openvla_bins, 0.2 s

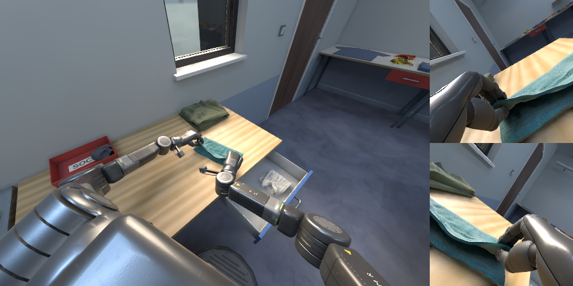R 80 89 744, 10 19 98, 36 -92 14, 0, tips 13 47 122, 19 57 125, 4 56 125, -13 51 122, -27 53 109. L -86 3 829, 46 36 81, -56 83 -5, 0, tips 17 -45 122, 23 -57 125, 5 -54 124, -13 -51 121, -27 -52 109. Base. Head 28 45. Camera 1441, 0 -69 -72

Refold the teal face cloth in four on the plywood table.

127 133 130 130 129 127 0 128 128 128 128 128 128 128 128 128 128 128 128 128 128 128 126 133 130 131 131 125 0 128 128 128 128 128 128 128 128 128 128 128 128 128 128 128 128 128 128 128 128
